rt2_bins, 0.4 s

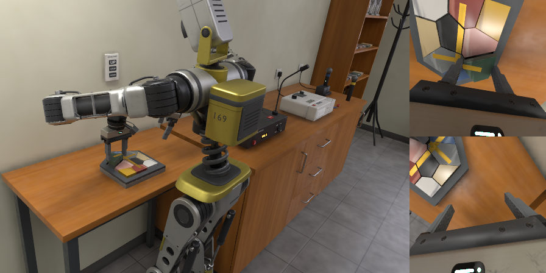R 342 -133 937, 32 10 -94, 77 -60 20, 110. L 384 88 870, 0 1 -100, 8 100 1, 62. Base. Camera -509 835 1502, 50 -76 -41, -80 -58 11

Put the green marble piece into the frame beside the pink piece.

0 128 128 128 128 128 128 0 128 127 118 128 128 128 134 128 128 128
